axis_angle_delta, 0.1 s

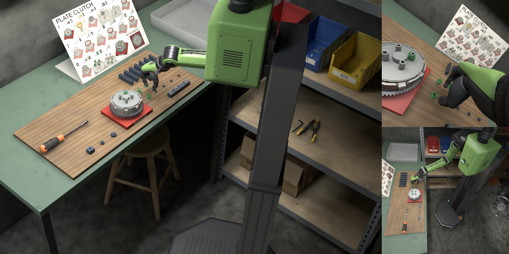R 418 -333 929, 0 0 -100, 87 -49 0, 15, tips 15 26 124, 15 68 126, 6 44 74, -10 40 66. Base. Camera -80 1304 2317, 14 -71 -69, -97 -22 4

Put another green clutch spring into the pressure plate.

position: 0.1 0.1 -0.3; rotation: 0.02 0.04 1.00 0.3; gripper: 1.5; thumb: 0.0 0.0 0.0; index: 0.0 0.0 -0.1; middle: 0.0 0.0 0.1; ring: 0.0 0.0 0.0
base: 0.0 0.0 0.0
